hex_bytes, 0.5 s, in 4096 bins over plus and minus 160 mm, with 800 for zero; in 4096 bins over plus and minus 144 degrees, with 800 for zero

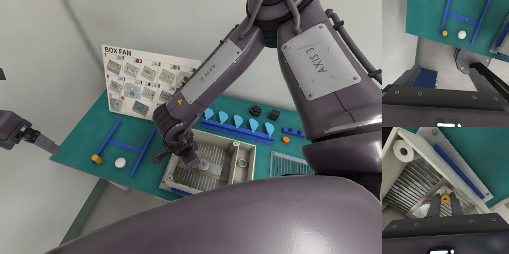R -9 592 227, 12 99 7, -54 0 84, 20. L -380 353 166, 0 100 1, 99 0 -11, 110. Base. Camera 651, 0 85 53, 100 0 0

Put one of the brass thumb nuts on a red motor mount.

80880B85A800800800EDC800800800800800800000800800800
